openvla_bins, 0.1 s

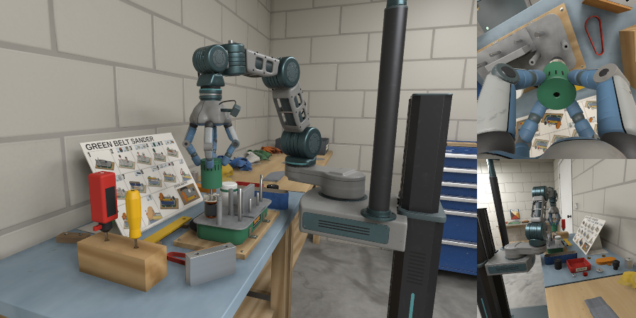R -74 2 844, -1 99 17, -100 -1 1, 50, tips 0 -35 157, 35 0 157, 0 34 157, -34 0 157. Base. Camera 370, 1 -99 -17

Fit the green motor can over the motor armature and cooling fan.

128 135 130 128 128 128 56 128 128 128 128 128 128 128 128 128 128 128 128 128 128 128
